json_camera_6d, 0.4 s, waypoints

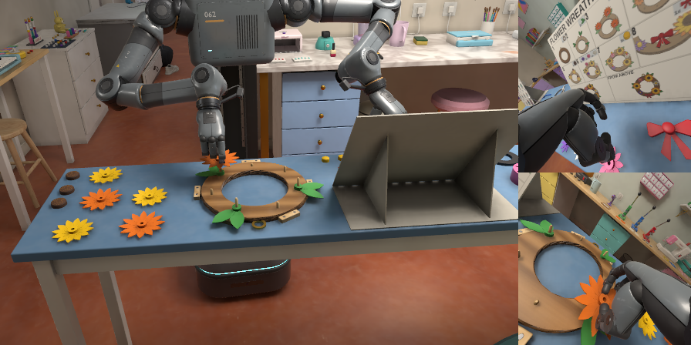R -111 -34 1152, 3 87 49, 8 48 -87, 7, tips 17 29 107, 25 61 109, 6 45 64, -14 42 57. L 354 -94 1194, 2 87 49, -70 -34 63, 12, tips 17 -26 107, 26 -66 109, 6 -43 75, -13 -41 67. Base. Camera 603, -2 -87 -49
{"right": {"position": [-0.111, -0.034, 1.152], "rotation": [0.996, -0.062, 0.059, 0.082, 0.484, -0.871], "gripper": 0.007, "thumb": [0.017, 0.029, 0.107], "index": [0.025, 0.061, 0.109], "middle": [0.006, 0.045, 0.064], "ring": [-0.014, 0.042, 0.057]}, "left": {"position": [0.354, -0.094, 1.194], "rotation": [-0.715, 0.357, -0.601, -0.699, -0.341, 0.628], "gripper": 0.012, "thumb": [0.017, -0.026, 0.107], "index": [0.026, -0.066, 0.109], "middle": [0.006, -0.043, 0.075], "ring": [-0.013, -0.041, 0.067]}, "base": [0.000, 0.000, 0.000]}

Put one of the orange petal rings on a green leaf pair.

{"right": {"position": [-0.111, -0.025, 1.156], "rotation": [0.997, -0.057, 0.052, 0.073, 0.484, -0.872], "gripper": 0.000, "thumb": [0.018, 0.037, 0.104], "index": [0.024, 0.052, 0.104], "middle": [0.006, 0.045, 0.063], "ring": [-0.014, 0.043, 0.057]}, "left": {"position": [0.354, -0.094, 1.194], "rotation": [-0.715, 0.357, -0.601, -0.699, -0.341, 0.628], "gripper": 0.012, "thumb": [0.017, -0.026, 0.107], "index": [0.026, -0.066, 0.109], "middle": [0.006, -0.044, 0.074], "ring": [-0.013, -0.041, 0.067]}, "base": [0.000, 0.000, 0.000]}
